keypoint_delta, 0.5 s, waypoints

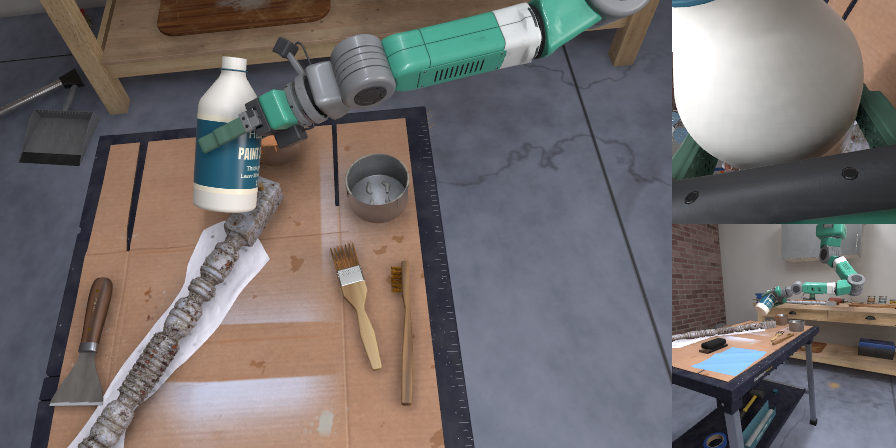R -227 668 558, -91 39 -13, 23 75 63, 90. Camera 1664, -9 85 52, 99 10 0

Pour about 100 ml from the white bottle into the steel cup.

R501550517503452511483474437
